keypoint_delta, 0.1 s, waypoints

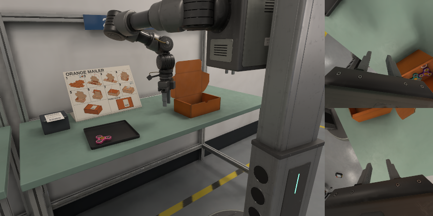R 432 224 1338, 0 100 0, -54 0 84, 41. L 12 318 1017, 0 100 1, 36 -1 93, 43. Base. Camera 434, -1 32 95, 100 3 0

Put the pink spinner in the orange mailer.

R500500499500501501501501502 L449505462490501500507500495 B500500500
